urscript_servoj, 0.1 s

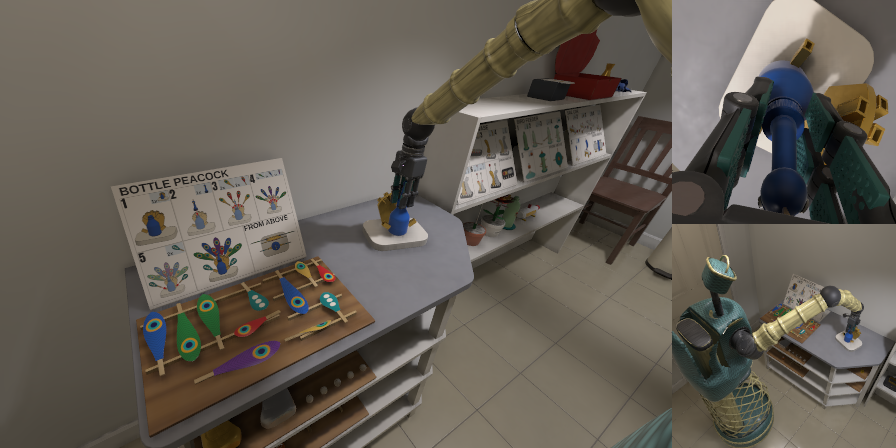R joints 125 25 7 79 -24 -47 88, 858 -431 930, 0 3 -100, 100 3 0, 29. Torso joints 676. Base. Camera 204 158 1376, 74 -40 -54, -45 -89 4
servoj([2.1733, 0.4283, 0.1148, 1.3788, -0.4217, -0.8204, 1.5438])
rq_move(189)
set_torso([0.676])
set_base([0.000, 0.000, 0.0000])

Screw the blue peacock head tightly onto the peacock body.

servoj([2.1807, 0.3590, 0.0235, 1.3850, -0.2839, -0.7853, 1.9034])
rq_move(214)
set_base([0.000, 0.000, 0.0003])
